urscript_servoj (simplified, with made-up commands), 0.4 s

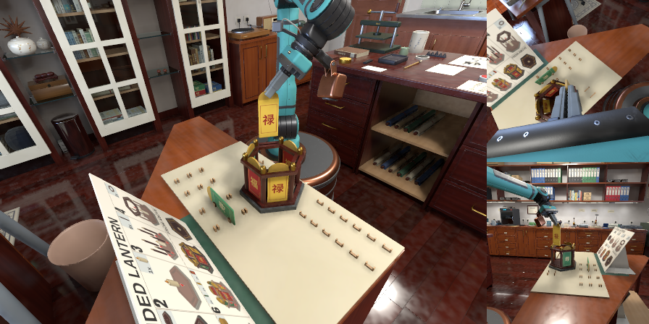R joints -43 -9 108 -40 80 -87, 539 245 310, 47 -44 -77, -68 -73 0, 3. Base. Camera 1069 625 546, -59 -55 -58, -65 76 -5
servoj([-0.7432, -0.1491, 1.8783, -0.7065, 1.4012, -1.5240])
rq_move(248)
set_base([0.000, 0.000, 0.0000])

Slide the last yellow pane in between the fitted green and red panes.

servoj([-0.7482, -0.1451, 1.9112, -0.7222, 1.3813, -1.4968])
rq_move(255)
